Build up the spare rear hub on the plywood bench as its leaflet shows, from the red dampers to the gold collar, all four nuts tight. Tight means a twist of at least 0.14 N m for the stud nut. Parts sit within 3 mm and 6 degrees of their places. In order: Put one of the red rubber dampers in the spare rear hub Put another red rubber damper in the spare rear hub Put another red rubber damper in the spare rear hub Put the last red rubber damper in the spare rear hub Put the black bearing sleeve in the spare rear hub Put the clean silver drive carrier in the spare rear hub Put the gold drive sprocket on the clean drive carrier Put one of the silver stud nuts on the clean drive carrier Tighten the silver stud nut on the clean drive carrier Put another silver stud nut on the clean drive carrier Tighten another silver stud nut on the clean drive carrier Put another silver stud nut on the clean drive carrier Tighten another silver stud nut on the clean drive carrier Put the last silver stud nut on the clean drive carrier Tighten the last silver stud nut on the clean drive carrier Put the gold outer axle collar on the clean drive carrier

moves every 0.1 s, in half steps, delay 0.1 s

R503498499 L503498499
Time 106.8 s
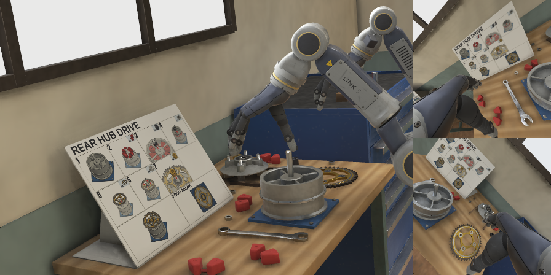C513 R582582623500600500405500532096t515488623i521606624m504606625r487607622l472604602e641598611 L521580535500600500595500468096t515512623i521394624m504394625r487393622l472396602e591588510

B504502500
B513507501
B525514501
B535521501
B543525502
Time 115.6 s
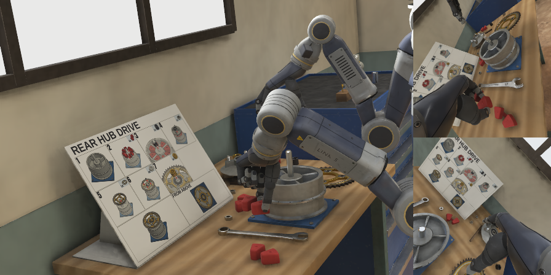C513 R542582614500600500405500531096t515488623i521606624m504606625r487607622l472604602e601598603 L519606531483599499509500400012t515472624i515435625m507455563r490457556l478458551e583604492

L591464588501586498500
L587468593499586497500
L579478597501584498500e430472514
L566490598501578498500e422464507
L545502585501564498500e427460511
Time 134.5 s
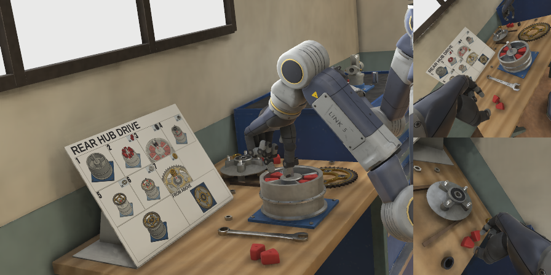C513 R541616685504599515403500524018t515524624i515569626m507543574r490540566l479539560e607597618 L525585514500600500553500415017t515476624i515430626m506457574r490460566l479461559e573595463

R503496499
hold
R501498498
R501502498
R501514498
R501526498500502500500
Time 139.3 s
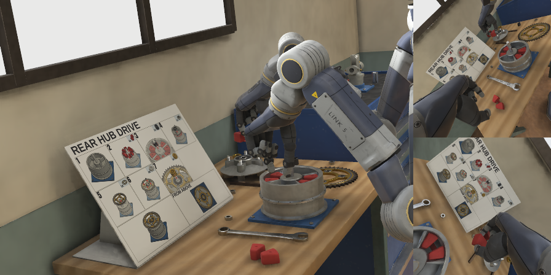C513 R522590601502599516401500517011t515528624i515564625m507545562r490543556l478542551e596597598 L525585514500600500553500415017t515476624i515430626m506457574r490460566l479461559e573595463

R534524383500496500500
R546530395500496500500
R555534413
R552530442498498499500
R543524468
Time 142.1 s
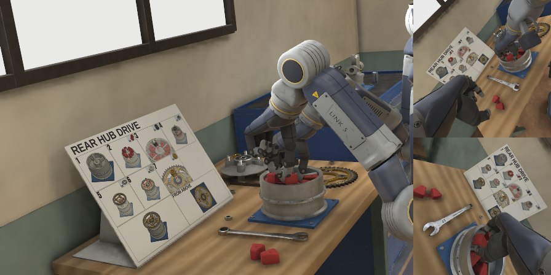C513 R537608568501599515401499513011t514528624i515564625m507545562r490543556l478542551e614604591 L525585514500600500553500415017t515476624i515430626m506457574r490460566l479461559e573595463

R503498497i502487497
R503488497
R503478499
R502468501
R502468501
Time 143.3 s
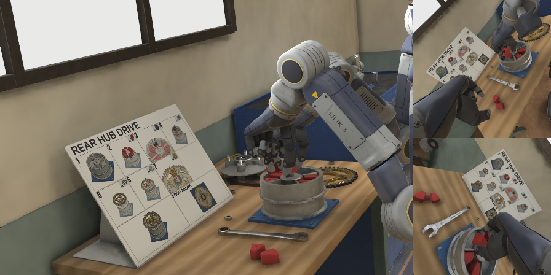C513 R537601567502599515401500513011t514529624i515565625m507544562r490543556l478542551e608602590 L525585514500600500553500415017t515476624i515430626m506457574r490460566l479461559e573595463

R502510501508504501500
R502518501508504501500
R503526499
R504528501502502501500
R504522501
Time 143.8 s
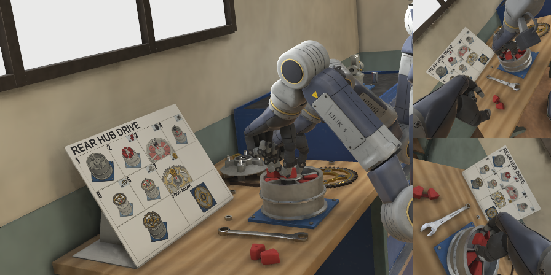C513 R537605567503598520401500515011t514529624i515565625m507544562r490543556l478542551e610603590 L525585514500600500553500415017t515476624i515430626m506457574r490460566l479461559e573595463

R504516501
R502512501
hold
R503506499t504515496
hold
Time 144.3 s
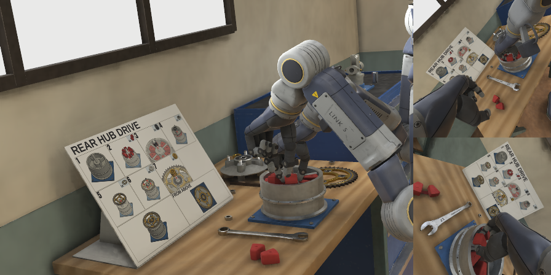C513 R537609568502598521401499516011t513529624i515565625m507544562r490543556l478542551e613604591 L525585514500600500553500415017t515476624i515430626m506457574r490460566l479461559e573595463

hold
R502498501500500500500
hold
hold
hold
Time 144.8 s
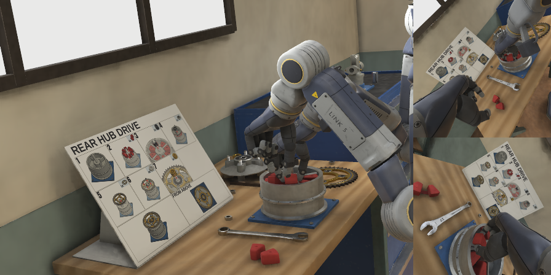C513 R537609568502598521401499516011t514529624i515564625m507544562r490543556l478542551e613604591 L525585514500600500553500415017t515476624i515430626m506457574r490460566l479461559e573595463

R502498501
hold
R502500501
hold
hold
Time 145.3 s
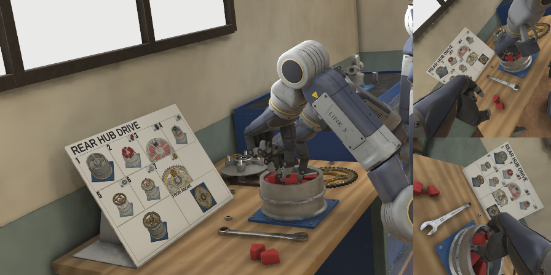C513 R537608568502598521401499516011t514529624i515564625m507544562r490543556l478542551e613604591 L525585514500600500553500415017t515476624i515430626m506457574r490460566l479461559e573595463

R502498501
hold
hold
hold
R502502501t502508498i501492498
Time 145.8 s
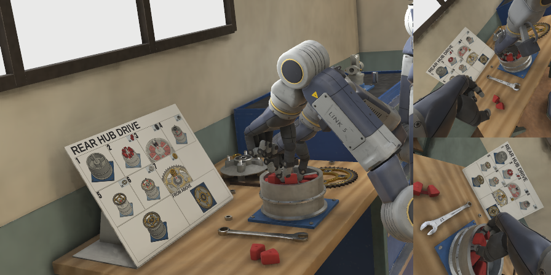C513 R537608568502598521401499516011t514529624i515564625m507544562r490543556l478542551e613604591 L525585514500600500553500415017t515476624i515430626m506457574r490460566l479461559e573595463

R503504499t500501500i500499500
R503504497500498500500t500499500i500501500
Rt500498500i500502500
Rt501497500i500503500
R503500499t501497500i500503500
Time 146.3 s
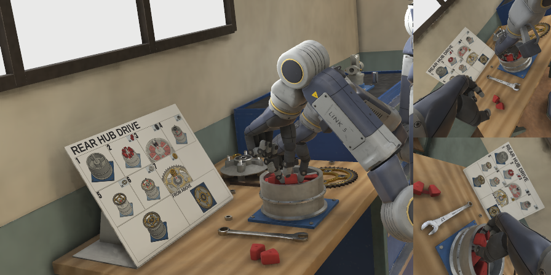C513 R537609567502598521401499515014t514527624i515567626m507544562r490543556l478542551e613604591 L525585514500600500553500415017t515476624i515430626m506457574r490460566l479461559e573595463

R502500501
Rm500499503r500499502l500499501
Rm500499507r500498505l500499503
Rm500498507r500499504l500499503
Rm499500506r500498506l501499505
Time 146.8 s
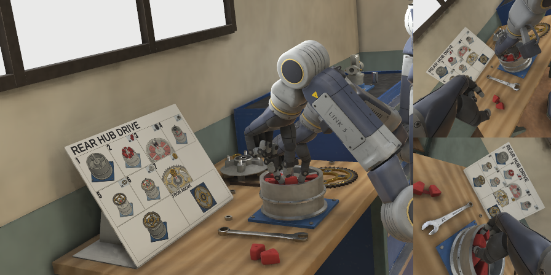C513 R537609567502598521401499515018t514524624i515570626m507543566r490542558l478541552e613604591 L525585514500600500553500415017t515476624i515430626m506457574r490460566l479461559e573595463

Rm499500502r500499505
R502492501498502499500m500500502r500499505l500500503
R499480502498504499500m500500502r500500502l500500502
R492474504497518501500r500500502
R482480511496544501500m500500502r500500501
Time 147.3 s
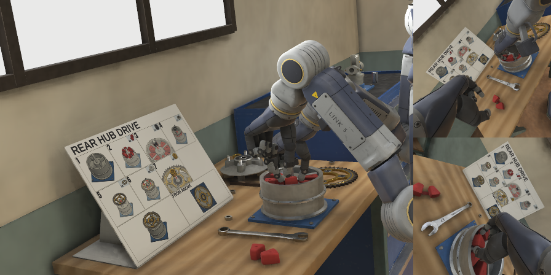C513 R537607567503598520401500517018t514524624i515570626m506542572r490540565l478540558e611603591 L525585514500600500553500415017t515476624i515430626m506457574r490460566l479461559e573595463

R475494512493554502500t501500500m500501502l501500501
R480510510495546502500
R487520508497530501500l500499501
R494524504499514502500t504507499
R499520504t504508499
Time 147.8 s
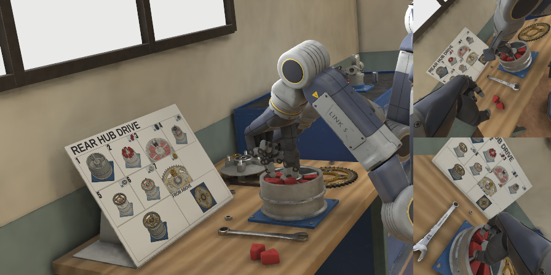C513 R532607569509599513415500552024t513518625i515570626m506543574r490540566l479539559e602600587 L525585513500600500553500415017t515476624i515430626m506457574r490460566l479461559e573595463

Rt505510499
R499502502t505511499
Rt505513499
Rt506514498
R497494501t506515498 L499494496
R497480501t506515497 L495484484e493482472
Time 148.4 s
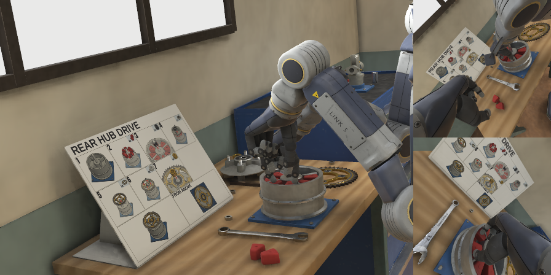C513 R532609569509599513415500553024t513518625i515570626m506543574r490540566l478539560e604600587 L525585514500600500553500415017t515476624i515430626m506457574r490460566l479461559e573595463

R492468493t507516497 L488472462e489466446
R484462473497498503500t507517497 L481464439e494450424
R478474448495496502500t499499501 L476458422e503436410
R467492423492494504500t496492502 L474456409e515426408
R458512405492494506500t496491502 L473456404e523422413
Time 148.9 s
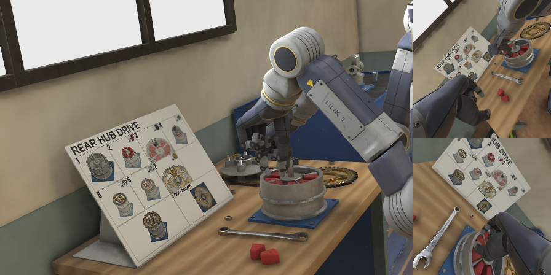C513 R528603563507599511415500552009t519533623i515570626m506543574r490540566l478539560e597597584 L520577501500600500553500415017t515476624i515430626m506457574r490460566l479461559e571584447

R453528397489494507500 L472458404e522428429
R454538400489494507500 L470462407e513446456
R456544407489494507500 L472468414e511454468
R463542422491494508500 L476476426e515454469
R474536445492494504500 L485486444e509468480
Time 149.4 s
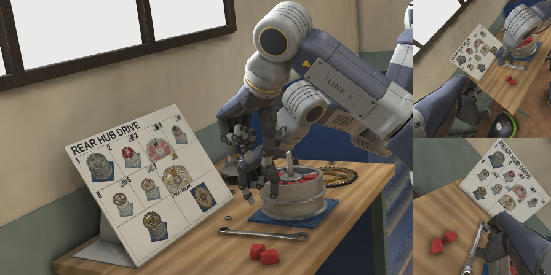C513 R515611536502600504412500548018t515524625i515570626m506543574r490540566l478539560e590590573 L512567475500600500553500415017t515476624i515430626m506457574r490460566l479461559e576566430

R486524466495496502500 L493492466e503486491
R496510488 L498496487
hold
R503500503
hold
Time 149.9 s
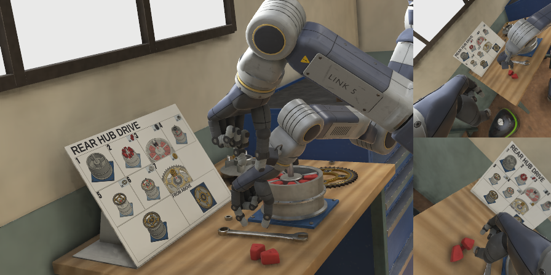C513 R511616527500600500411500546018t515524625i515570626m506543574r490540566l478539560e588588569 L509565466500600500553500415017t515476624i515430626m506457574r490460566l479461559e578562427

hold
hold
L503500503
hold
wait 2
R502512501
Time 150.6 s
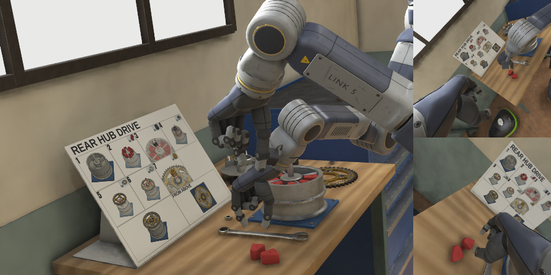C513 R511617527500600500411500545018t515524625i515570626m506543574r490540566l478539560e588588569 L509565466500600500553500415017t515476624i515430626m506457574r490460566l479461559e578562427

R501528498
R501538498
R500540500
R502538501499500502500
R502532501
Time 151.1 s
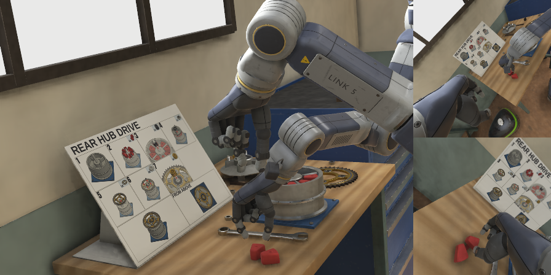C513 R511624527501600500411500545018t515524625i515570626m506543574r490540566l478539560e590589570 L509565466500600500553500415017t515476624i515430626m506457574r490460566l479461559e578562427

R502524501
R502514501
R503506503
hold
hold
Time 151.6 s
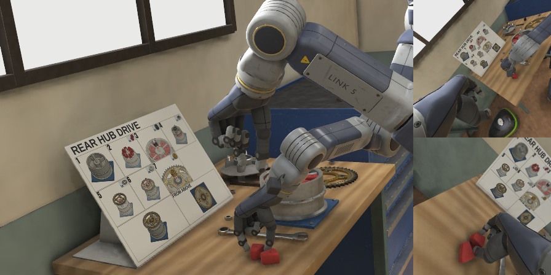C513 R511630527500600500411500545018t515524625i515570626m506543574r490540566l478539560e591590570 L509565466500600500553500415017t515476624i515430626m506457574r490460566l479461559e578562427

R502498501
Rt500506500i500494500
Rt500507500
Ri500493500
Rt500502499i500497499
Rt500507498i501492498m500500499r500500499l501501499
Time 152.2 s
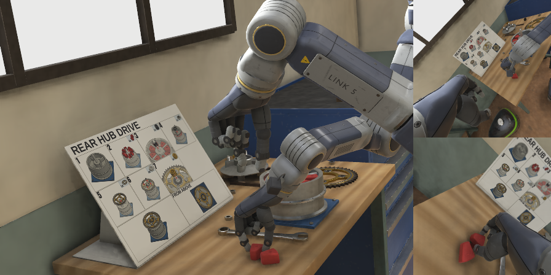C513 R511630527500600500411500545012t515528625i515566626m506543574r490540566l478539560e591590570 L510565466500600500553500415017t515476624i515430626m506457574r490460566l479461559e578562427

Rt501513496i502487496m500500497r500500497l501500497
Rt501516495i502485495l501500497
Rm500500497r500500497l501500497
Rt501515496i502485496m500500497r500500497l501500497
Rm500500497r500500497
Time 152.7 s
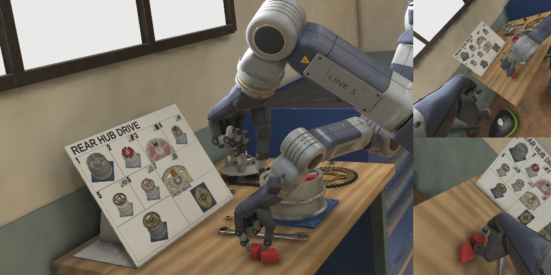C513 R511630527500600500411500545010t515529624i515565625m507544571r490540563l479539556e591590570 L509565466500600500553500415017t515476624i515430626m506457574r490460566l479461559e578562427

Rm500500497r500500497l500500498
hold
R502490501m500500497r500501497l500501498
R504482501
R513470500m500500497
